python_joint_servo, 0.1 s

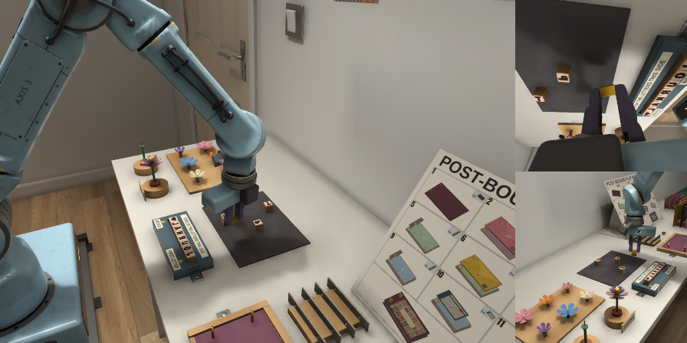R joints -2 31 -13 114 8 48 35, 509 -37 77, -3 12 -99, -95 -31 -1, 17. Torso joints 462. Camera 269 -642 549, 37 78 -49, 90 -43 -1
arm.servo_j([-0.040, 0.534, -0.226, 1.984, 0.137, 0.837, 0.602])
arm.gripper.move(0.017)
torso.move(0.462)

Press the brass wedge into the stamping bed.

arm.servo_j([-0.255, 0.517, -0.352, 2.046, -0.034, 0.660, 0.924])
arm.gripper.move(0.007)
